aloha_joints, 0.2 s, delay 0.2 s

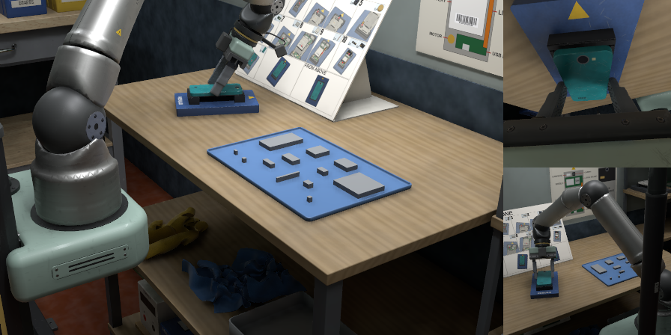R joints -31 36 -14 90 30 81 31, 458 255 54, -48 22 -85, -42 -91 0, 59. Torso joints 382. Camera -277 -1045 531, 49 76 -42, 84 -54 0
[-0.540, 0.629, -0.241, 1.576, 0.517, 1.422, 0.543, 0.54, 0.382]

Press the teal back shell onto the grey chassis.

[-0.546, 0.619, -0.242, 1.583, 0.507, 1.415, 0.551, 0.44, 0.381]
